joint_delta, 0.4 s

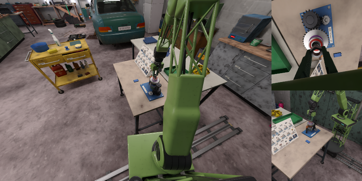R joints 7 30 123 0 27 -24, 694 -81 198, 0 0 -100, -28 96 0, 31. Torso joints 676. Base. Camera 16 186 793, 65 -7 -76, -11 -99 0

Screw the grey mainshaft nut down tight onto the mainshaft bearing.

R504496510500494503488 B500500500
